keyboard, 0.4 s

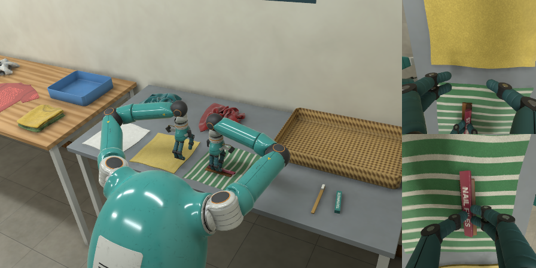R -30 1121 1379, 0 100 1, -50 1 -86, 4, tips 0 -11 144, 12 10 146, -12 10 146. L -176 1094 1462, 0 100 1, 50 -1 87, 60, tips 0 39 137, 12 -38 138, -12 -38 139. Base. Camera 1153, -5 56 82, 100 10 0

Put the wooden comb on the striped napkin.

R> f3 x4
